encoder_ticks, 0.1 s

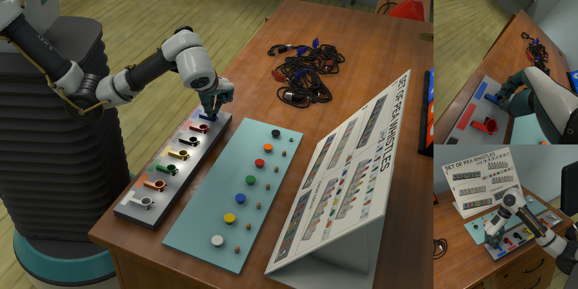R joints 28 -4 103 33 -107 -52, 501 -100 53, 1 3 -100, 36 93 4, 5, tips 15 37 124, 24 56 125, 7 57 125, -10 41 62, -22 39 57. Torso joints 282. Camera 570 -971 701, -5 75 -66, 100 7 0
2371,1997,3225,2425,830,1455,5,15,37,124,24,56,125,7,57,125,-10,41,62,-22,39,57,282

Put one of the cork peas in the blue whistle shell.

2369,1997,3227,2425,830,1455,12,15,32,124,24,61,125,7,62,125,-10,41,62,-21,39,57,282
